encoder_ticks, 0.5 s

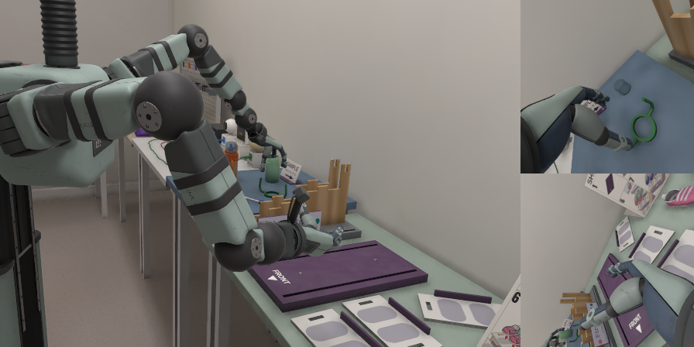R joints 110 30 3 91 -63 4 53, 580 -139 188, 17 97 17, 80 -3 -59, 81, tips 13 -11 103, 20 89 104, 5 90 105, -9 34 56. L joints 130 34 -19 88 0 7 -7, 536 534 102, 7 3 -100, -84 -54 -8, 74, tips 13 4 105, 20 -82 106, 5 -83 105, -8 -34 56. Torso joints 753. Base. Camera 422 -979 516, 5 96 -28, 100 -3 5
3296,2390,2082,3085,1335,2095,2654,81,13,-11,103,20,89,104,5,90,105,-9,34,56,3527,2437,1832,3051,2044,2129,1964,74,13,4,105,20,-82,106,5,-83,105,-8,-34,56,753,0,0,2048

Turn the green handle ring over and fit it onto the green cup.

3237,2394,2108,2987,1321,2019,2728,81,13,-10,103,20,89,104,5,90,105,-9,34,55,3438,2471,1842,2942,1948,2037,1871,74,13,3,104,20,-83,106,5,-83,105,-9,-34,56,753,0,0,2048
